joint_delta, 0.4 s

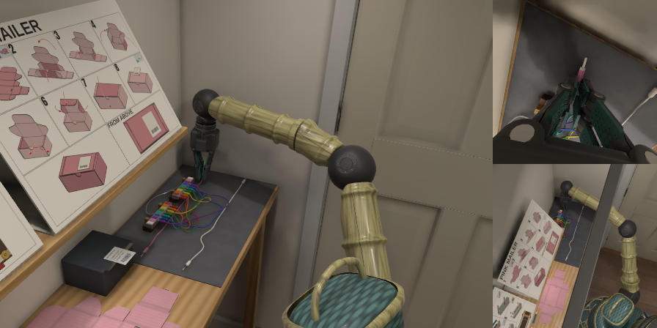R joints 145 26 27 64 -32 -90 65, 844 -359 36, 0 6 -100, -82 -57 -3, 6. Torso joints 98. Base. Camera -118 454 763, 60 -64 -48, -70 -71 6

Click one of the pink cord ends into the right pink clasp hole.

R527566562560481504264494
